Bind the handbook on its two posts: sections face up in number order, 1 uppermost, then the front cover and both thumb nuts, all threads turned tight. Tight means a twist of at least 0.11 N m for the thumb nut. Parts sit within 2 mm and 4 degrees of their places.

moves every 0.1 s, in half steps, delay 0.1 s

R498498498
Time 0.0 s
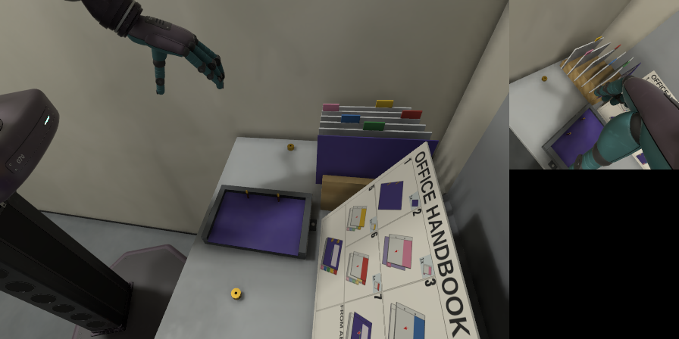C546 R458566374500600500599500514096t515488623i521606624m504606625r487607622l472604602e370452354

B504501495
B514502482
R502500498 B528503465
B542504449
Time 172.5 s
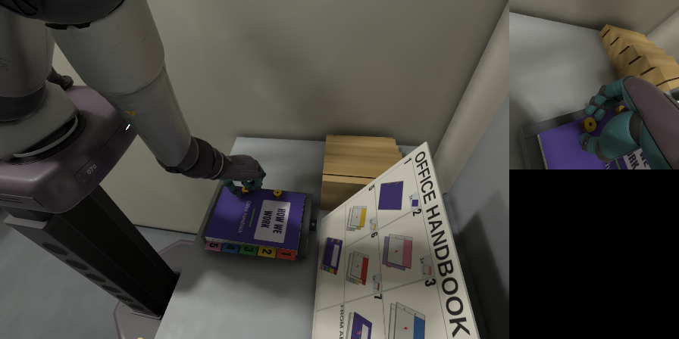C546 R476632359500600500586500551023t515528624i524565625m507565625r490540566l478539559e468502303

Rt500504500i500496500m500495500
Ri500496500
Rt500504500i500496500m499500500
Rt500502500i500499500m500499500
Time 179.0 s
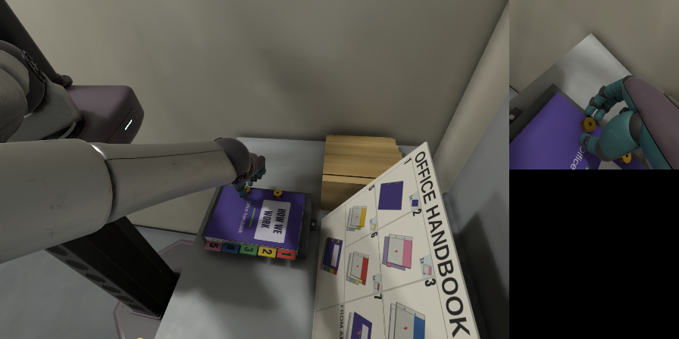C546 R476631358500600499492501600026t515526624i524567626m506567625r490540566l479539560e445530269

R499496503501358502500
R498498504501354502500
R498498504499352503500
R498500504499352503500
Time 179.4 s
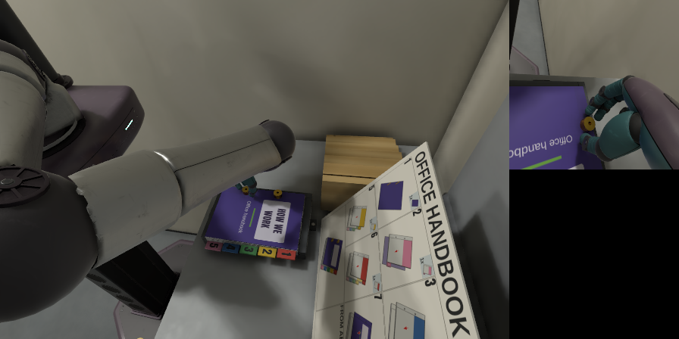C546 R476631358501600500423501564026t515526624i524567626m506567625r490540566l479539560e457539278

R498498504499352503500
R497498502498352501500
R498498501497352499500e576488611
R498500501497350499500
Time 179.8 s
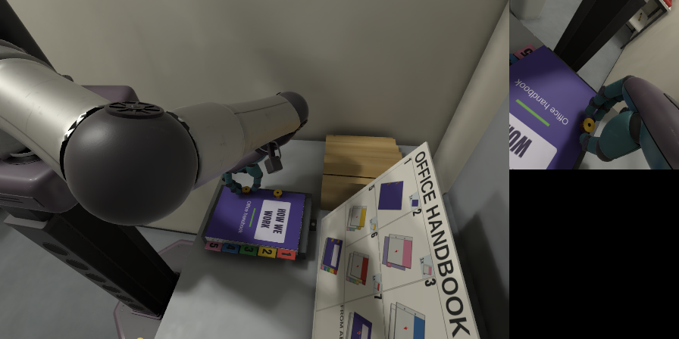C546 R476630359500600501400500498026t515526624i524567626m506567625r490540566l479539560e469538290

R498500501497350499500
R498500501497350499500
R497498499497352499500e533462585
R497498499497352499500
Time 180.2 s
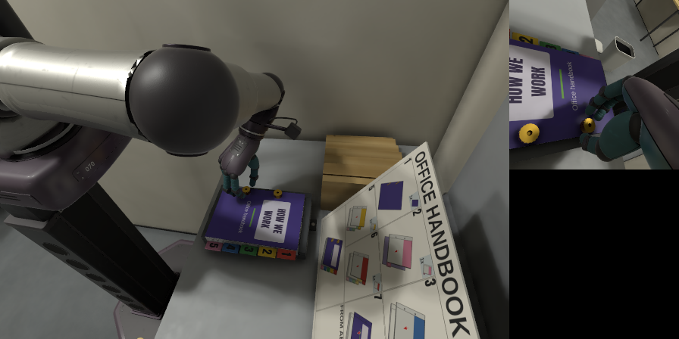C546 R476631359500600501442501418026t515526624i524567626m506567625r490540566l479539560e479533309

R497498499497352499500
R497498499499352498500e509450551
R497498502499352498500
R496498500499352498500e497444518
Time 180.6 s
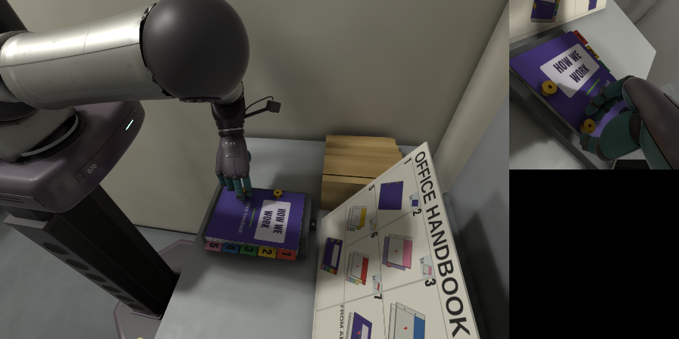C546 R476631359500600500521500402026t515526624i524567626m506567625r490540566l479539560e481525318

R496496500499352498500
R495498499500354500500
R495498499500354500500e474428478
R495498499500354500500
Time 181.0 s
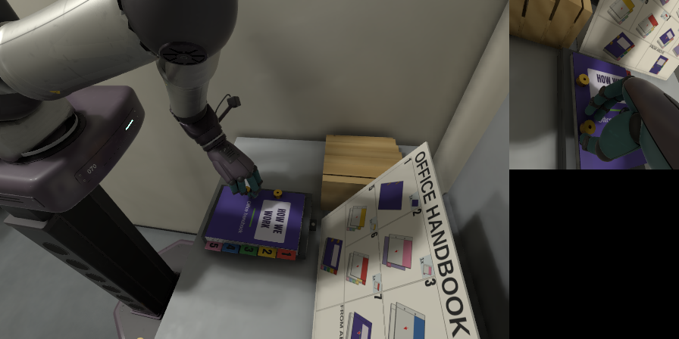C546 R477631359500600500586500449026t515526624i524567626m506567625r490540566l479539560e479515318

R495498499502352499500e453426444
R495498499502352499500
R492498498500360500500e439436422
R492498493498398501500
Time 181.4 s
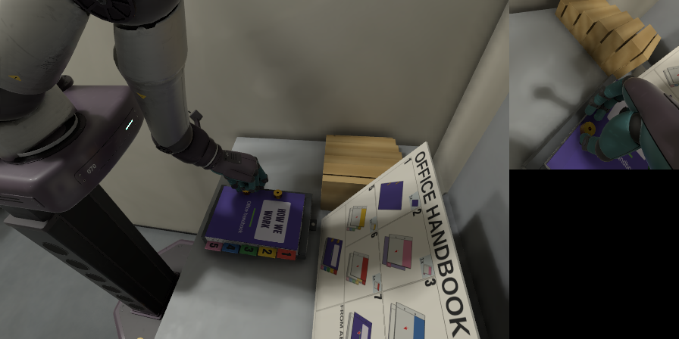C546 R477630360501600501596499528026t515526624i524567626m506567625r490540566l479539560e472503310

R492498491498442501500
hold
R498500497
hold
